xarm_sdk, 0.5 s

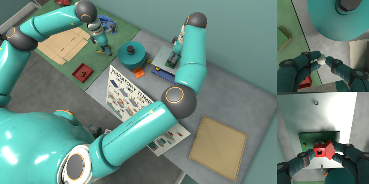R 632 -379 145, 4 19 -98, -98 21 0, 32, tips 0 -23 144, 12 27 146, -12 25 146. L 543 -45 187, 1 0 -100, -60 -80 -1, 8, tips 0 13 145, 12 -12 146, -12 -12 146. Base. Camera 216 -392 728, 28 20 -94, 33 -94 -10
right.set_servo_cartesian([631.7, -379.1, 145.1, -179.9, 11.1, -102.3])
right.set_gripper_position(213)
right.move_thumb(0.0, -22.6, 143.9)
right.move_index(11.5, 27.0, 145.7)
right.move_middle(-11.5, 25.3, 145.9)
left.set_servo_cartesian([543.4, -44.6, 186.9, -179.5, -0.4, -36.8])
left.set_gripper_position(53)
left.move_thumb(0.0, 13.1, 145.1)
left.move_index(11.5, -12.2, 146.2)
left.move_middle(-11.5, -11.5, 146.3)
base.move(0.0, 0.0, 0.0)

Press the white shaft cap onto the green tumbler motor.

right.set_servo_cartesian([631.5, -379.5, 125.3, -180.2, 10.9, -102.3])
right.set_gripper_position(116)
right.move_thumb(0.0, 15.4, 122.9)
right.move_index(11.5, -5.6, 132.6)
right.move_middle(-11.5, -14.7, 124.9)
left.set_servo_cartesian([544.1, -45.0, 186.6, -179.5, -0.4, -36.9])
left.set_gripper_position(0)
left.move_thumb(0.0, 5.0, 142.1)
left.move_index(11.5, -5.8, 143.7)
left.move_middle(-11.5, -6.0, 143.6)
